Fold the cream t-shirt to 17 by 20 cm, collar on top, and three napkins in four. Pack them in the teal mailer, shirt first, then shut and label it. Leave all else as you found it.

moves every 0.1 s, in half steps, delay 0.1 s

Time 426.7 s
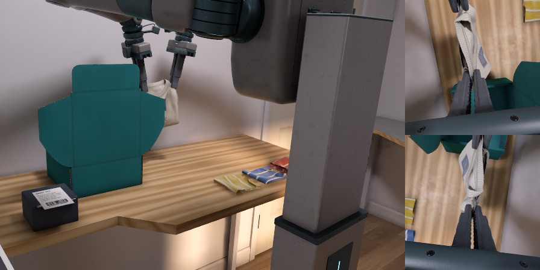C516 R471561620482598487439500579006e565484648 L447563600517598513561500421007e406481512

B500568500
B500565500
B500562500
B500557500
B500550500
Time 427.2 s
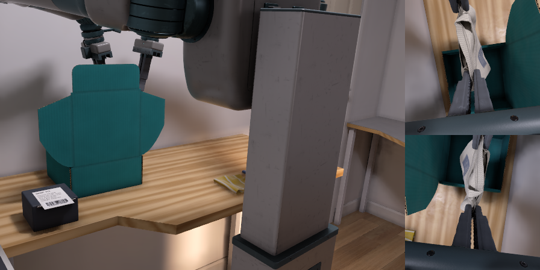C516 R443561595483598487439500579006e538484625 L419563576517598513561500421007e379481488

B500542500
B500534500
B500525500
B500515500
hold
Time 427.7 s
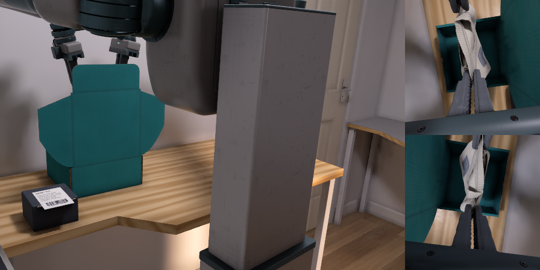C516 R427561581483598487439500579006e522484610 L403563562517598513561500421007e363481474

hold
hold
hold
hold
hold
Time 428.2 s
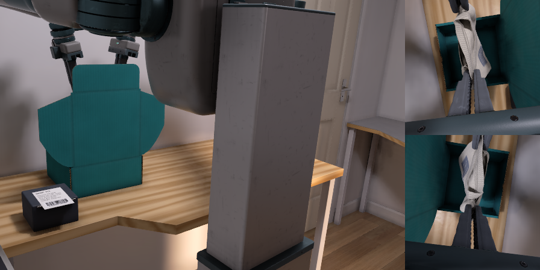C516 R427561581482597486439500579006e521484610 L403563562517598513561500421007e362481473

hold
hold
hold
hold
hold
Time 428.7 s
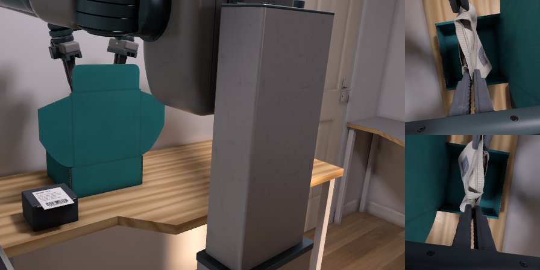C516 R427561581483598487439500579006e521484610 L402563561517598513561500421007e362481473

hold
hold
R502500496 L502500496
R504512491496500498500 L501510492496500498500
R505528485494500495500 L500522485495500496500
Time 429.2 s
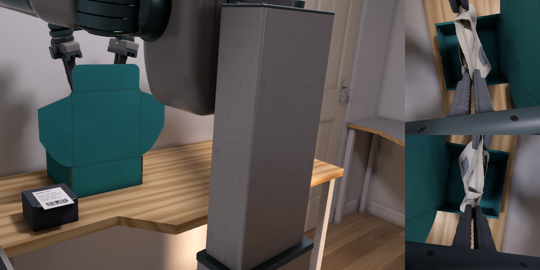C516 R427562581483598487439500579006e521484610 L402563561517598513561500421007e362481473

R505546478490500493500 L501536478492500492500
R507558475489500491500 L501548472489500491500
R510564472487500490500 L504554471487500490500
R515566472487500490500 L509560471485500489500
R519568473485500489500 L512562473485500489500
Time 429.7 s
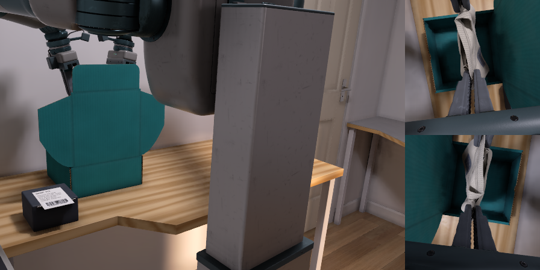C516 R428572577488597479439509579006e518490609 L403572557523597506561491421007e361487473

R519568473485500489500 L517566472485500489500
R520566476485502489500 L519566473485500489500
R520566474483502488500 L520568474483500488500
R520566474484500486500 L520566474482500486500
R521564472482500486500 L521564472481500485500
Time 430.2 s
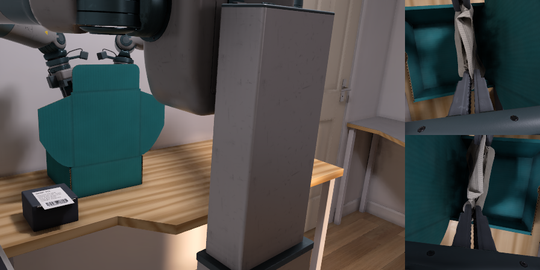C516 R431586572496595469441523577006e516500608 L406586552530595496559477423007e362497475

R521558472481500485500 L521558472481500485500
R523548469479500484500e476546485 L522548470481500485500e518544528
R521532472482500486500 L521532472482500487500
R520518476485500489500 L518518475485500489500
L513506482
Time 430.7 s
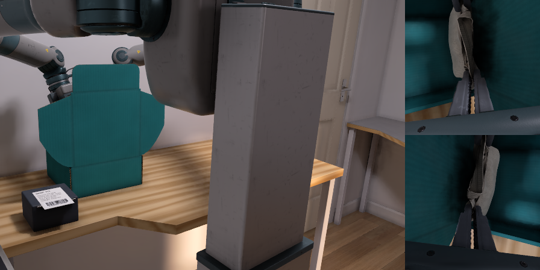C516 R435596566506590457444539573005e513510606 L410596547540590483556461427007e365506479

R508502488495500496500
hold
hold
hold
L503500497
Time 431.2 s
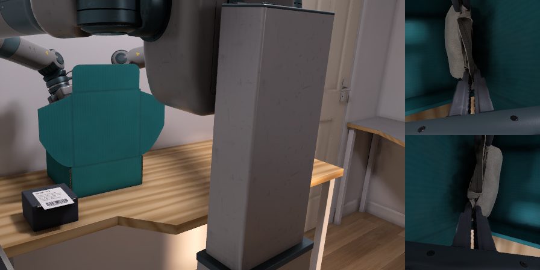C516 R437597565508589454445542572005e512511606 L411597545542589481555458428007e366507479

R508498492495500498500 L509500491496500498500
R514500484492500494500 L514500484492500494500
R518504480487500490500 L516506479487500490500
R515512481487500490500 L515512481485500489500
R508528488 L509528489
R501540498 L500538500497500497500
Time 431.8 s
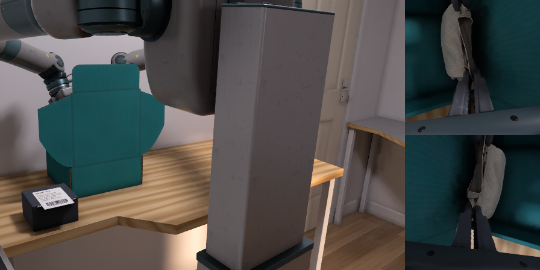C516 R439598563512585449447548569005e512513605 L413598542546585476553452431007e366510480

R489542515502500501500 L486540516504500502500
R478534530506500505500 L476534529506500505500
R469528539508500506500 L469528539508500506500
R467524544510500507500 L468526543508500508500
R467528544512500508500 L467528544511500509500
